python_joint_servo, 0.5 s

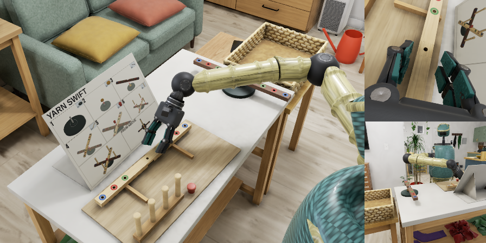R joints 94 28 85 95 127 55 -53, 720 146 75, -21 66 -72, 95 30 0, 52. Torso joints 492. Base. Camera -98 581 1051, 61 -41 -68, -55 -83 1
arm.servo_j([1.641, 0.486, 1.479, 1.655, 2.220, 0.966, -0.921])
arm.gripper.move(0.052)
torso.move(0.492)
base.move(0.000, 0.000, 0.000)

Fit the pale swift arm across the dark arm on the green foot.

arm.servo_j([1.610, 0.485, 1.464, 1.655, 2.199, 0.942, -0.935])
